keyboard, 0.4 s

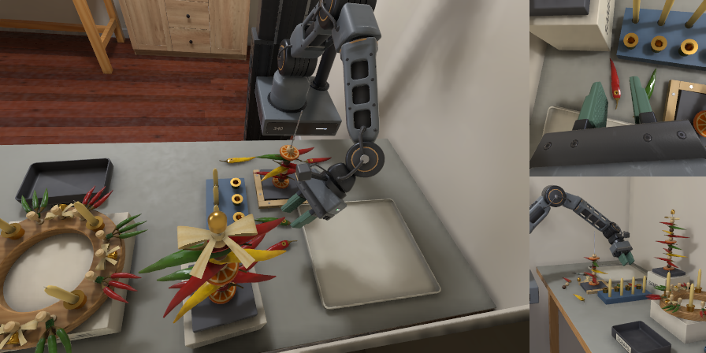R 125 466 260, -63 71 -32, -45 0 89, 32. Base. Camera 1392, 10 78 61, 99 -13 0

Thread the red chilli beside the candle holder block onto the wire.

> a6 f62 s18 e2
